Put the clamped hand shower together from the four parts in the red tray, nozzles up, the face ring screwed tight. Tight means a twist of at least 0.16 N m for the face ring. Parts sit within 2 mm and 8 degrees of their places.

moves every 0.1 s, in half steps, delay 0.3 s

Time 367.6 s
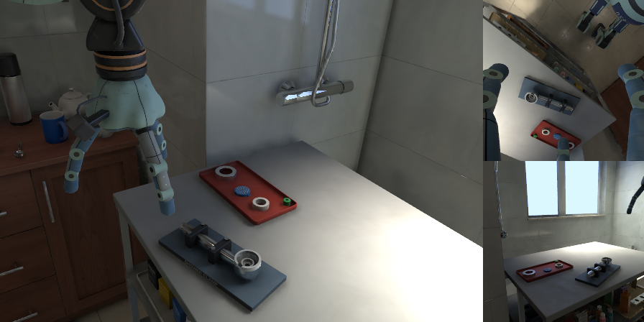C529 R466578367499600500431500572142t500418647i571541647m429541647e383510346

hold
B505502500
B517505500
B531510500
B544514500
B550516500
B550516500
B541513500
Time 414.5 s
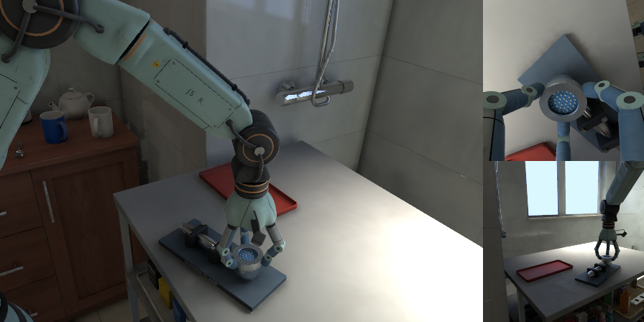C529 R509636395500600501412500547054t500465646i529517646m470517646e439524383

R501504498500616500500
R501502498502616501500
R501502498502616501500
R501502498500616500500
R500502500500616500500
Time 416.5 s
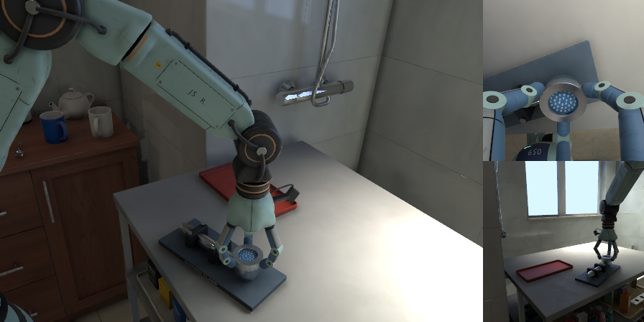C529 R509636395499600500488500401054t500465646i529517646m470517646e439524383

R500502500500606500500
R500500500500568500500
R500500500500524500500
hold
hold
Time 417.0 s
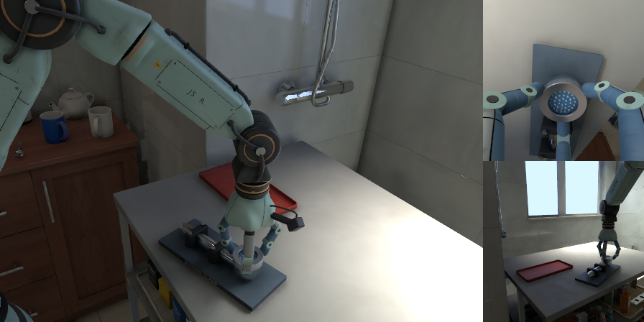C529 R509636395500600500412500453054t500465646i529517646m470517646e439524383

R500502500500500500500t500512497i485491495m515490495
Rt500504499i495497499m505497499
Rt500499500i501501500m499500500
Rt500497500i503502500m497502500
Rt500497500i503502500m497502500
hold
Ri502501500m498501500
Rt500499500i502501500
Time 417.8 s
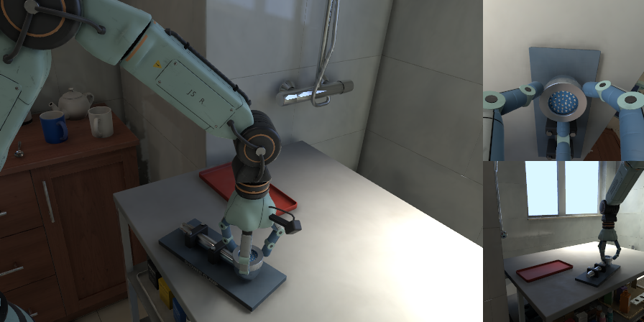C529 R509636395500600500407500462058t500463646i531518646m468518646e439524383

R500498500500492500500i502501500m499501500
R500498500500456500500t500499500
R500500500500416500500
R502500501500396500500
R502500501500392500500t500499501
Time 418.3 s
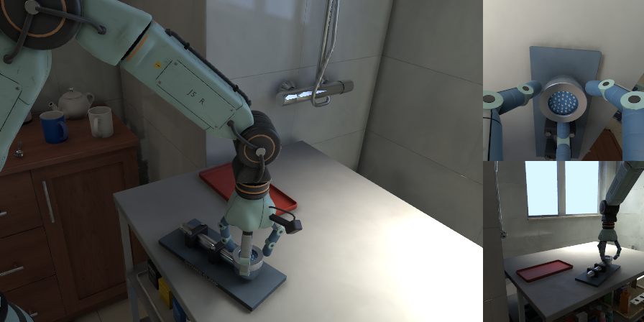C529 R509636395500600500408500460064t500460646i534520646m465520646e439524383

R500500500500390500500
R498500499500392500500
R500500500500392500500
R500500500500392500500
R500500500500392500500
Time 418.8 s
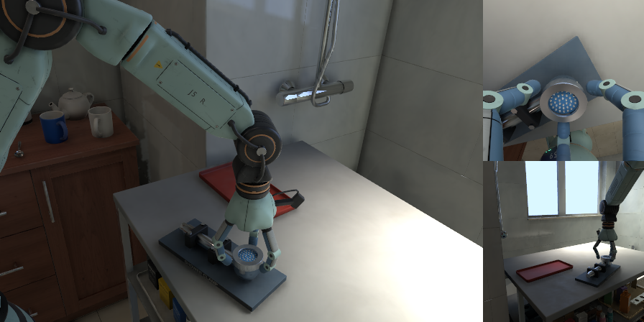C529 R509636395499600500486500401065t500459647i535520646m465520646e439524383

R500500500500394500500
R500500500500392500500
R500500500500392500500
R500500500500392500500
R500500500500392500500
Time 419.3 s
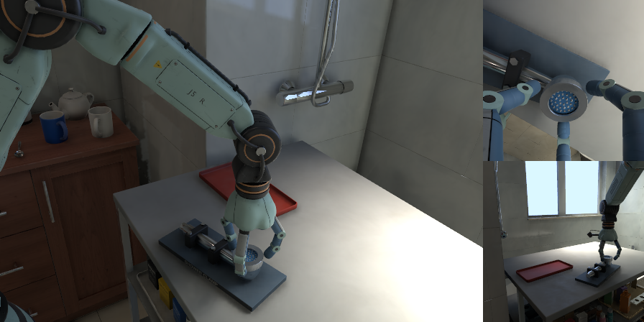C529 R509636395500600500570500429065t500459647i535520646m465520646e439524383

R500500500500392500500
R500500500498392499500
R500500500498392499500
R500500500500392500500
R501500498500392500500
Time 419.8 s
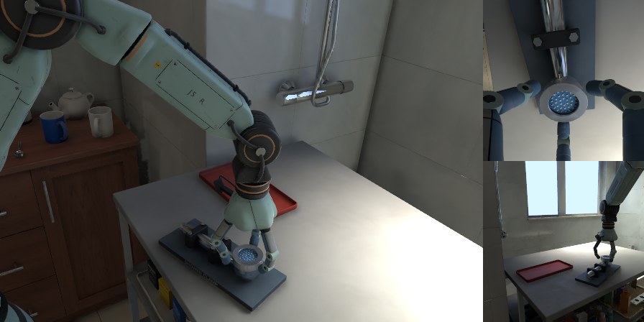C529 R509636395500600500595500531065t500459647i535520646m465520646e439524383

R500502500500392500500
R500500500498392499500
R500500500498400499500
R500500500500438500500
R500500500500476500500
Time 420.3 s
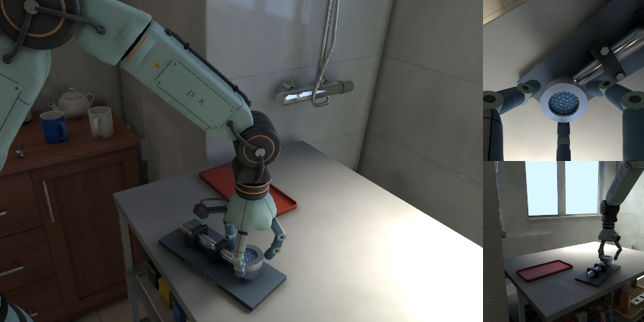C529 R509636395500600500533500594065t500459647i535520646m465520646e439524383

hold
hold
Rt500505500i496498501m504498501
hold
Rt500506500i496497500m504498500
Rt500506500i495497500m505497500
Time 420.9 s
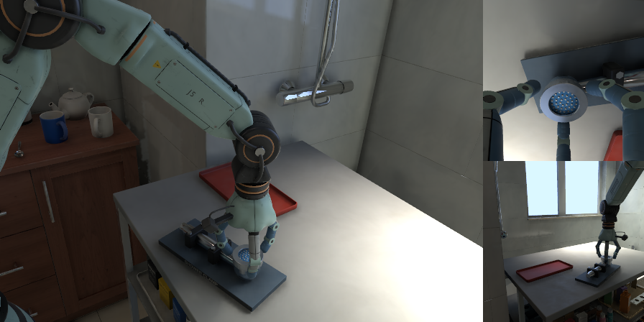C529 R509636395500600500484500599065t500459647i535520646m465520646e439524383

Rt500501500i499499500m501499500
Rt500507498i491495497m509495497
Rt500513496i483490494m517490494
Rt500518494i477487491m522487491
R500500500500508500500i478487491
R500500500500546500500
R500500500500586500500
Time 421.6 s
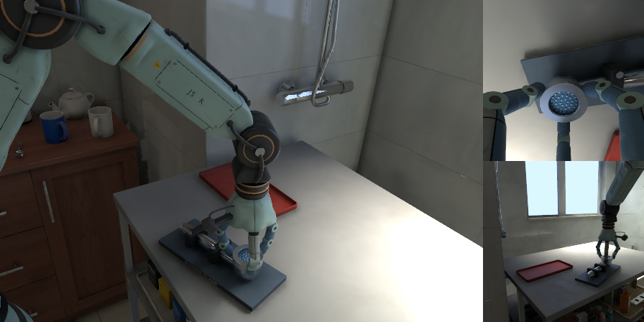C529 R509636395500600500485500599055t500465647i531518647m470518647e439524383

R500500500502604501500
R500500500502608501500
R500500500500608500500
R500500500500608500500
R500500500502610501500
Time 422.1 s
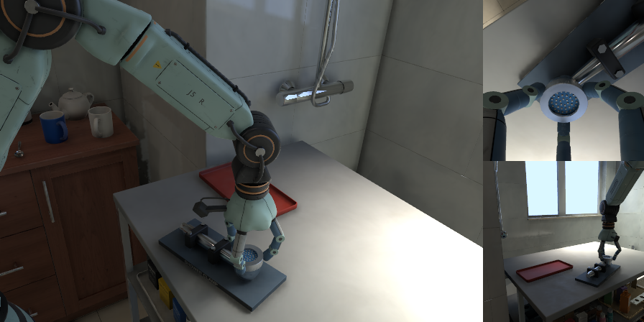C529 R509637395500600500547500588054t500466647i530518646m470518646e439524383

R500500500502608501500
R500498500500610500500
R500498500500608500500
R500500500501606498500
R500500500501608498500
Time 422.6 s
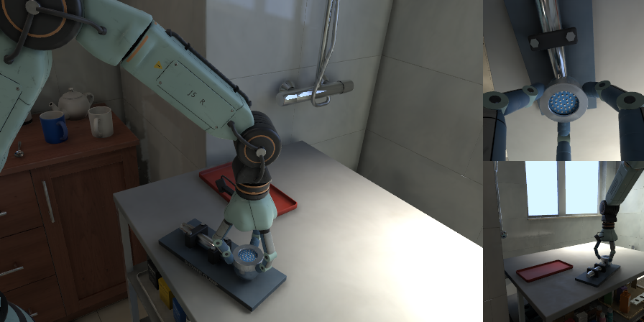C529 R509637395499600500600501506054t500466647i531518646m470518646e439524383

R500498500500608500500
R501498498500610500500
R501498498500610500500
R500498500501608498500
R500498500501610498500
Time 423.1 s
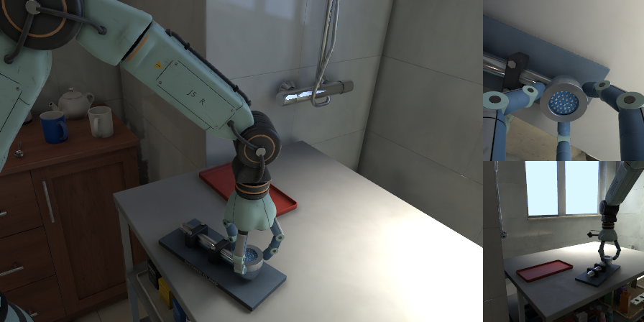C529 R509637395500600500566500425054t500466647i531518647m470518646e439524383

R501498498500608500500
R501498498500606500500
R500498500500608500500
R500498500501610498500
R501498498500600500500
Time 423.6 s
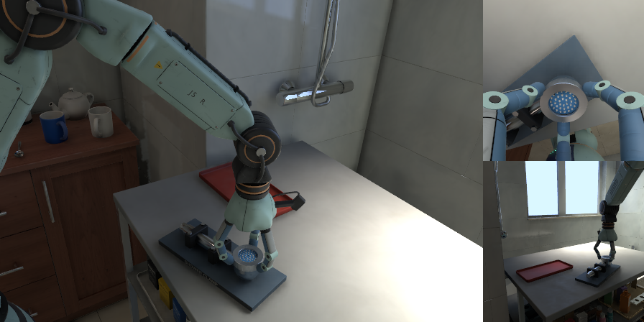C529 R509637395499600500461500408054t500466647i530518646m470517646e439524383

R501498498500562500500
R500498500500522500500
hold
R500498500500500500500
hold
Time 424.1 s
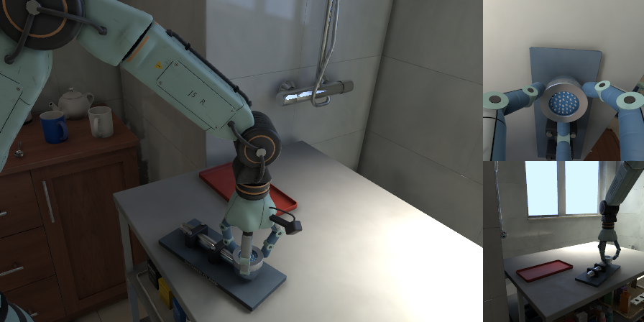C529 R509637395500600500407500463054t500466647i530518646m470517646e439524383

Rt500513496i484491494m515491495
Rt500504499i494497499m505497499
Rt500499500i501500500m499500500
Rt500497500i503501500m497501500
Rt500495500i504502500m496502500
Rt500495500i504502500m496502500
Ri502502500
Ri501501500
R498500499500492500500
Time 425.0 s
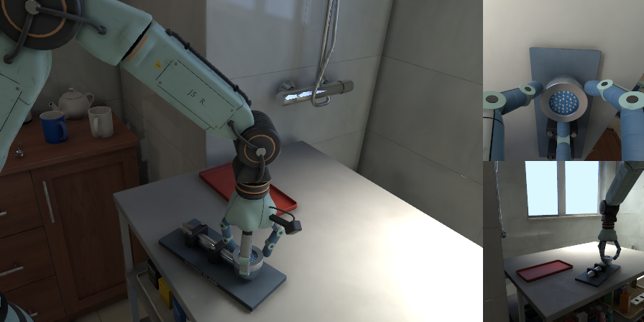C529 R509636395500600500407500463060t500462647i533519647m467519647e439524383

R498500499500454500500
R500500500500416500500
R500500500498396499500
R500500500498390499500
R500500500500392500500
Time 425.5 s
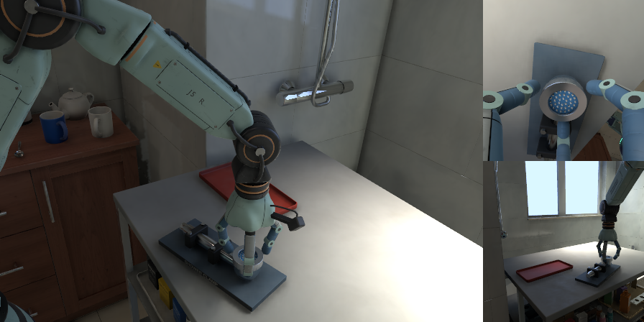C529 R509636395500600500418500443066t500459647i535521647m465520647e439524383

R501500498500392500500
R501500498500392500500
R500500500500394500500
R500500500500392500500
R500500500500392500500
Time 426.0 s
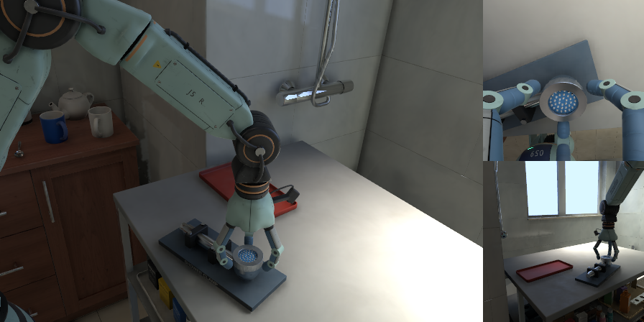C529 R509636395500600500506500400066t500459647i535521647m465520647e439524383

R500500500498392499500
R500500500498392499500
R500500500499392502500
R500500500499392502500
R502502501500392500500
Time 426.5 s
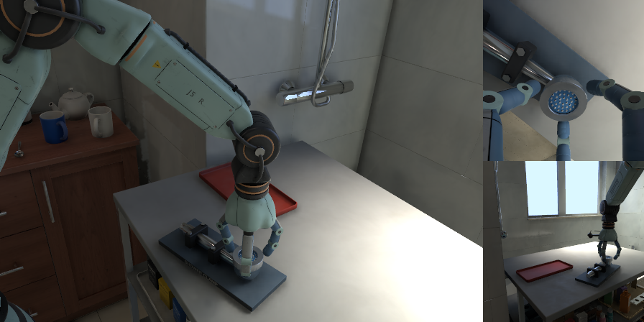C529 R509636395500600500588500453066t500459647i535521647m465520647e439524383

R500500500500392500500
R500500500500390500500
R500500500500390500500
R500500500498392499500
R500500500498390499500
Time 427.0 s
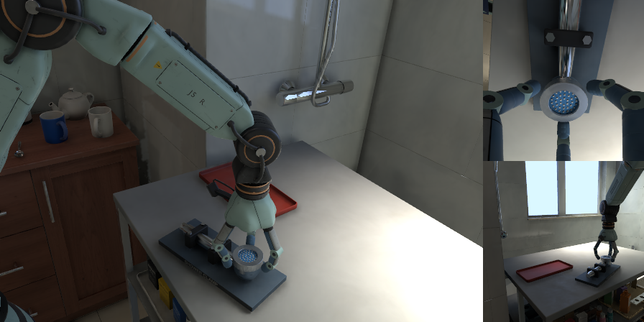C529 R509636395500600500587500550066t500459647i535521647m465520647e439524383

R500500500500392500500
R500500500500398500500
R500500500500434500500
hold
hold
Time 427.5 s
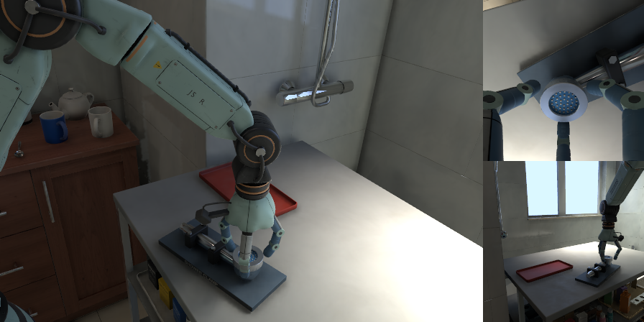C529 R509636395500600500504500600066t500459647i535521647m465520647e439524383

hold
Rt500505500i496497500m504498500
hold
Rt500505500i495497500m504497500
Rt500505500i495497500m504497500
Rt500505500i499500500m501500500
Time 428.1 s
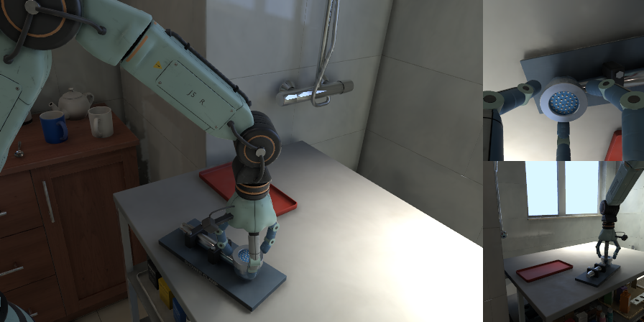C529 R509637395500600500485500599062t500461647i534520647m466520647e439524383

Rt500504499i495497499m505498499
Rt500510497i487493496m513493496
Rt500515495i479488492m521488492
R500500500500524500500t500517494i478487491m522487491
R500500500500566500500
R500500500500596500500m521488492
R499498502500608500500i478489491
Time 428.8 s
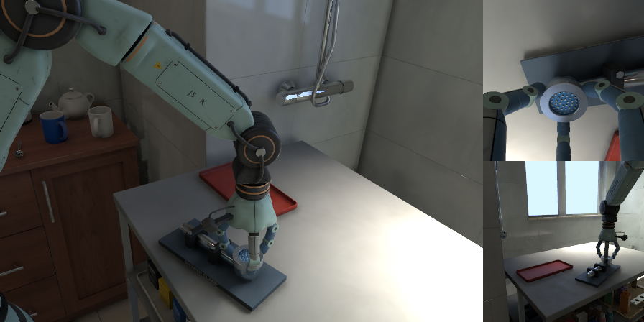C529 R509637395500600500488500599054t500466647i531517647m469518646e439524383

R500498500500610500500
R500500500500610500500
R500500500500608500500
R502498501501608498500
R502498501501610498500
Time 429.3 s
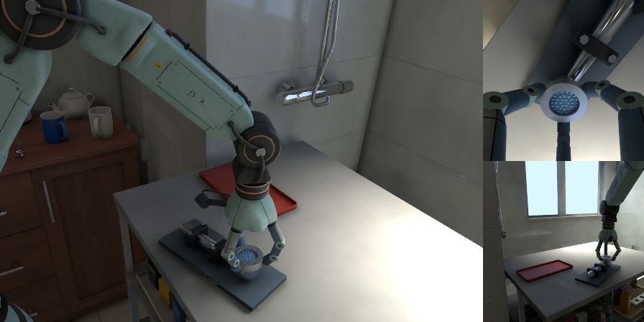C529 R509637395500600500571500570054t500466646i531517647m470518646e439524383

R500500500502610501500
R501500498502610501500
R501498498500610500500
R500498500500608500500
R500500500501606498500
